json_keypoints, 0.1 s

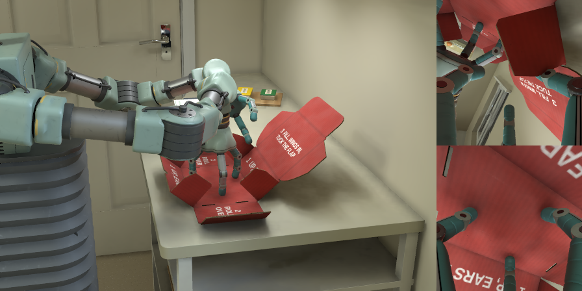R 531 -9 16, 0 1 -100, 1 100 1, 100, tips 0 -57 146, 49 28 146, -52 31 146. L 618 87 112, 12 -91 -41, 47 41 -78, 77, tips 0 47 146, 40 -23 146, -40 -23 146. Base. Camera 257 -1328 641, 19 91 -37, 98 -21 0
{"right": {"points": [530.7, -10.3, 136.4, 530.6, -69.4, 15.9, 531.7, 50.8, 16.9], "thumb": [0.0, -57.2, 146.0], "index": [49.3, 28.3, 145.5], "middle": [-51.6, 31.2, 146.1]}, "left": {"points": [603.2, 195.6, 161.1, 641.1, 107.1, 74.4, 594.8, 66.8, 150.1], "thumb": [0.0, 46.9, 146.2], "index": [40.4, -23.3, 146.4], "middle": [-40.4, -23.2, 146.3]}, "base": [0.0, 0.0, 0.000]}

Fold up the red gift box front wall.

{"right": {"points": [530.6, -11.3, 122.3, 529.9, -70.2, 2.4, 530.9, 47.4, 2.2], "thumb": [0.0, -55.8, 146.8], "index": [47.6, 27.7, 146.7], "middle": [-50.1, 28.9, 147.1]}, "left": {"points": [580.9, 195.8, 160.4, 614.5, 103.8, 75.9, 559.9, 68.7, 148.0], "thumb": [0.0, 45.3, 146.2], "index": [40.7, -23.4, 146.4], "middle": [-40.8, -23.3, 146.4]}, "base": [-0.1, 0.0, 0.000]}
